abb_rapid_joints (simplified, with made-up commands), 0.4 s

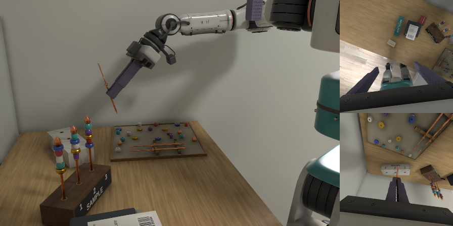R joints 99 137 -102 114 -92 44 -6, 285 -642 165, 67 -18 -72, 30 95 4, 4. L joints 130 2 -92 77 -51 98 -103, 369 -51 404, 0 0 -100, 0 -100 0, 128. Torso joints 381. Base. Camera 770 158 416, -63 -71 -32, -75 66 0
T_ROB_R: MoveAbsJ [99.0,136.7,-102.0,114.3,-91.9,44.0,-6.0], v10, fine, tool0;
T_ROB_R: g_MoveTo 3.7;
T_ROB_L: MoveAbsJ [130.2,2.2,-91.9,76.8,-50.6,98.3,-103.0], v10, fine, tool0;
T_ROB_L: g_MoveTo 128.0;
Set_torso [381.3];
Set_base [0.0,0.0,0.0];

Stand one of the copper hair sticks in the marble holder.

T_ROB_R: MoveAbsJ [107.6,138.7,-116.3,109.7,-86.6,24.8,-24.1], v150, fine, tool0;
T_ROB_R: g_MoveTo 0.0;
T_ROB_L: MoveAbsJ [130.2,2.3,-91.9,76.9,-50.6,98.3,-103.0], v10, fine, tool0;
Set_base [0.1,0.0,0.0];
